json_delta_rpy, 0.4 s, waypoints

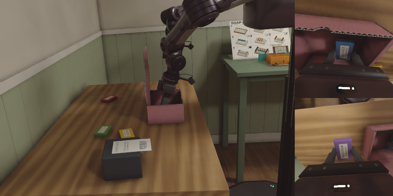R 450 -212 126, 14 0 -99, 0 100 0, 49. L 494 40 42, 31 1 -95, 0 100 1, 49. Base. Camera 471 1202 483, 7 -95 -32, -100 -5 -7

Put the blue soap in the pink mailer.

{"right": {"position": {"x": -0.1, "y": -0.6, "z": 0.0}, "rotation": {"roll": -0.1, "pitch": 0.0, "yaw": 0.2}, "grip": 0.35}, "left": {"position": {"x": -0.3, "y": 0.0, "z": -22.9}, "rotation": {"roll": -0.5, "pitch": 0.1, "yaw": 0.2}, "grip": 0.58}, "base": {"forward": 0.2, "left": 0.6, "turn_left": 0.0}}
